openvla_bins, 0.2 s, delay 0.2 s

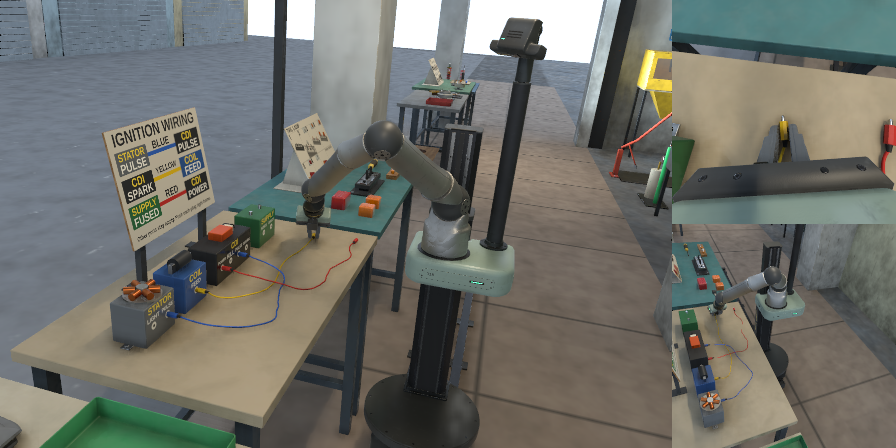R -76 34 1926, -3 62 78, 100 8 -2, 14. Camera 1585, 6 -93 -36

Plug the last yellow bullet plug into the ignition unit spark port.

127 127 127 128 128 128 1
